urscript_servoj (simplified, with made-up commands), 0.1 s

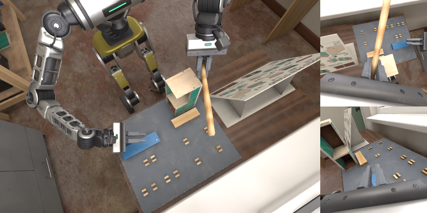R joints 33 52 -34 93 -73 49 -55, 531 -189 141, 43 79 -43, 87 -49 -1, 12. L joints 98 34 -71 96 -94 90 30, 509 89 334, 37 -24 -90, -54 -84 0, 12. Torso joints 392. Base. Camera 686 -160 806, -32 15 -94, 56 83 -6
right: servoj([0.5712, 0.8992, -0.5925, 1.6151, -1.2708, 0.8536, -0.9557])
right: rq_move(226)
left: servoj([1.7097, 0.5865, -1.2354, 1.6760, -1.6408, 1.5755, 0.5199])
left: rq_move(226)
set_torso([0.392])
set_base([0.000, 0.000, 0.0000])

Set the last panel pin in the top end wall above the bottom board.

right: servoj([0.4952, 0.8291, -0.6036, 1.5295, -1.2659, 0.8131, -1.0935])
left: servoj([1.7101, 0.5869, -1.2350, 1.6769, -1.6406, 1.5759, 0.5202])
left: rq_move(255)
set_base([0.000, 0.000, -0.0001])
